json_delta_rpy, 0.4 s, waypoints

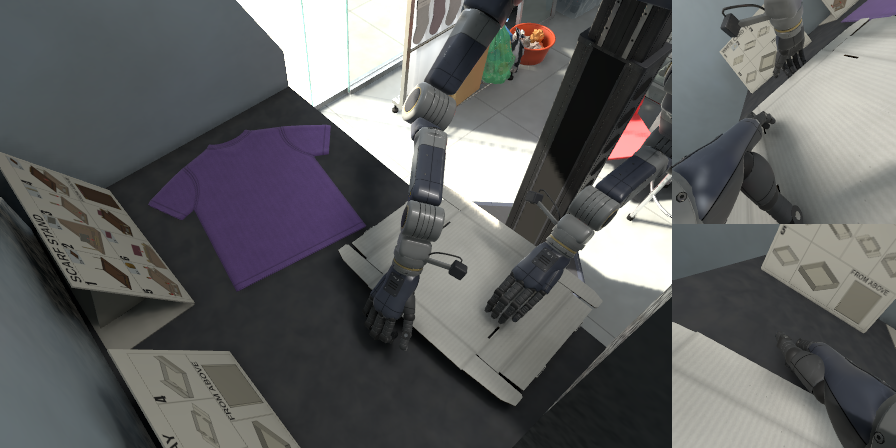R 619 88 769, -9 21 -97, 99 8 -8, 0, tips 65 95 79, 23 80 105, 5 84 111, -13 78 106, -32 69 91. L 400 189 770, 20 0 -98, -98 0 -20, 96, tips 15 36 106, 21 -130 107, 4 -130 109, -13 -131 105, -30 -124 84. Base. Camera 970 356 1738, -34 -47 -82, -77 64 -4

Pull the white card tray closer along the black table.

{"right": {"position": {"x": -4.3, "y": -2.4, "z": 0.5}, "rotation": {"roll": -0.1, "pitch": 0.1, "yaw": 5.8}, "index": {"index_x": 0.3, "index_y": -0.5, "index_z": 0.2}, "middle": {"middle_x": 0.0, "middle_y": -0.2, "middle_z": 0.0}, "ring": {"ring_x": 0.0, "ring_y": 0.0, "ring_z": -0.4}, "little": {"little_x": 0.1, "little_y": 0.0, "little_z": 0.5}}, "left": {"position": {"x": 0.2, "y": -0.4, "z": -1.6}, "rotation": {"roll": 0.2, "pitch": 0.2, "yaw": 0.0}, "thumb": {"thumb_x": -0.1, "thumb_y": -0.1, "thumb_z": 0.2}, "index": {"index_x": 0.0, "index_y": 0.4, "index_z": 0.2}, "middle": {"middle_x": 0.1, "middle_y": -0.2, "middle_z": -0.1}, "ring": {"ring_x": 0.1, "ring_y": -0.2, "ring_z": -0.1}, "little": {"little_x": -0.1, "little_y": -0.6, "little_z": -0.9}}, "base": {"forward": 0.4, "left": -0.1, "turn_left": 0.0}}
